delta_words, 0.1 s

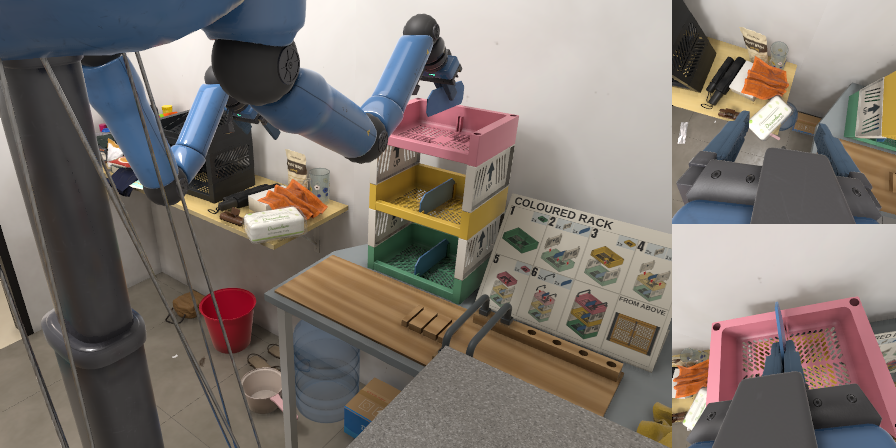R 283 315 1366, 44 72 54, 78 0 -63, 7. L -214 453 1502, 35 77 54, 84 0 -54, 94. Base. Camera 1624, 0 45 89, 100 0 0

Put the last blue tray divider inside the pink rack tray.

R down 4 tipaway 0 close 7 L up 1 near 1 B500500500
